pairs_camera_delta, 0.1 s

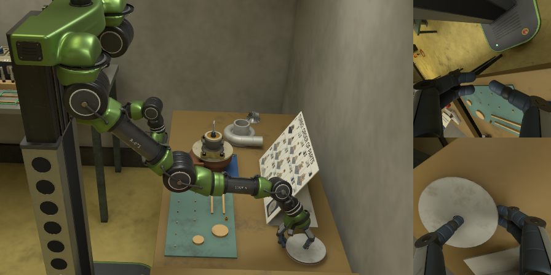R 307 375 1634, 1 86 52, -94 -17 30, 55, tips 0 -39 145, 12 33 147, -12 33 146. L -216 118 1841, -19 98 -6, 47 14 87, 21, tips 0 19 129, 12 -18 131, -12 -19 130. Base. Camera 1184, 4 -85 -53

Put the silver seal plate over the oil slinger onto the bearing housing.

R: position x=+0 y=+0 z=+0 grip=-16 thumb thumb_x=+0 thumb_y=+16 thumb_z=-3 index index_x=+0 index_y=-14 index_z=-3 middle middle_x=+0 middle_y=-13 middle_z=-3 | L: position x=+0 y=+0 z=+0 rotation rx=+0.0 ry=+0.0 rz=-0.1 grip=+1 thumb thumb_x=+0 thumb_y=+0 thumb_z=+0 index index_x=+0 index_y=-1 index_z=+0 middle middle_x=+0 middle_y=+0 middle_z=+0 | base forward=+0 left=+0 turn_left=+0.0
